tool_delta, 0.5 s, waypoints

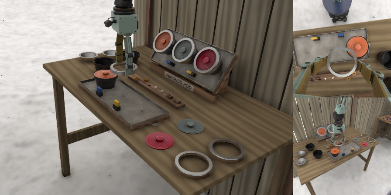R -77 543 1346, 2 100 0, -36 1 93, 125. Base. Camera 679, 2 46 89, 100 -5 0

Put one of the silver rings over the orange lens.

R566567507499502500491 B499500500
